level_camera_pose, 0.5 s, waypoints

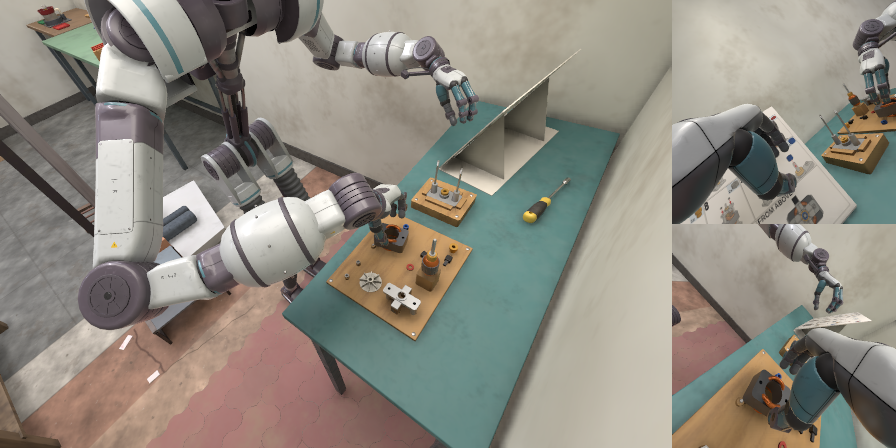R 64 639 529, 21 98 -1, 46 -9 89, 72, tips 21 12 153, 34 104 154, 9 104 154. L 308 566 871, 22 79 -57, -27 61 74, 40, tips 21 -28 153, 30 -89 155, 6 -89 154. Base. Camera 1524, -9 76 65, 99 12 0
R516660382521598499546491589072t500500500i500500500m500500500 L577642468522579443473561574040t500500500i500500500m500500500 B500500500

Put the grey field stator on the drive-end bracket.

R516670382521598498546492589072i501500500 L577642468522579443473561574041
